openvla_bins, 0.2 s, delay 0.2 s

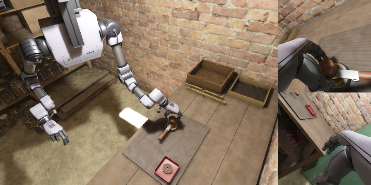R -461 288 1002, 17 92 36, 83 6 -56, 66, tips 15 6 125, 24 87 125, 5 87 126, -11 40 66, -27 38 59. L 220 176 1111, 6 75 66, -99 -1 11, 55, tips 15 -11 124, 24 -81 125, 5 -82 125, -11 -40 66, -27 -38 59. Base. Camera 982, -8 -74 -66

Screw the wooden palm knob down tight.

128 128 128 128 128 128 176 128 128 128 128 128 128 128 128 128 128 128 128 128 128 128 128 128 128 123 75 82 135 128 125 128 128 131 128 128 130 128 128 128 128 128 128 128 128 128 128
